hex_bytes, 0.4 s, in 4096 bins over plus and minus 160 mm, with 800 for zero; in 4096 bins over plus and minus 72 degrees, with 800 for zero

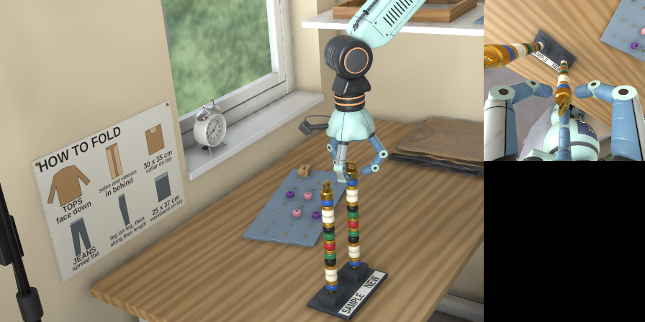R 170 566 1170, 0 100 0, 51 0 86, 36, tips 0 -28 132, 22 13 132, -21 13 132. Base. Camera 817, -4 40 92, 99 10 0

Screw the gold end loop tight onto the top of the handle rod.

8107F48057FC803302BC08008008007F47FA808800800800800800800
